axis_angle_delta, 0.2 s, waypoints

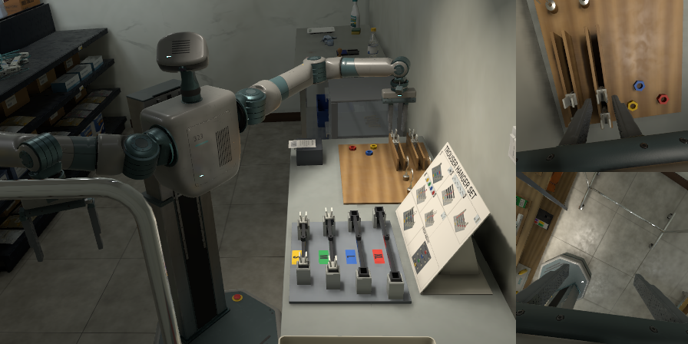R 220 -565 284, 0 0 -100, -54 -84 0, 128. L 342 811 126, 0 0 -100, -80 -60 0, 40. Base. Camera 1255 -946 974, -62 63 -47, 74 67 -8

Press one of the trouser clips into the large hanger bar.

right position: 0.0 0.0 0.0
left position: 0.0 -0.1 -1.1
base: 0.0 0.0 0.0
